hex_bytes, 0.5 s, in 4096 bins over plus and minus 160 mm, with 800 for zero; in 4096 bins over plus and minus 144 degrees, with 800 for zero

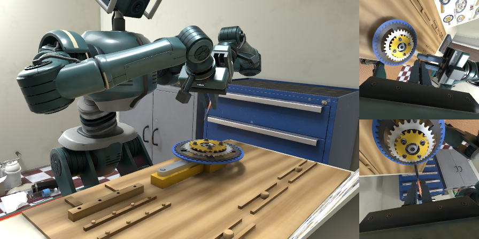R 87 141 789, 27 71 65, -93 0 38, 12. L 100 112 821, -26 71 -66, -25 -71 -66, 4. Base. Camera 321, 1 23 97, 100 -4 0

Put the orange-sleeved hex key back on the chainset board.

800800800800800800FFF808800800801802805FF4800800800
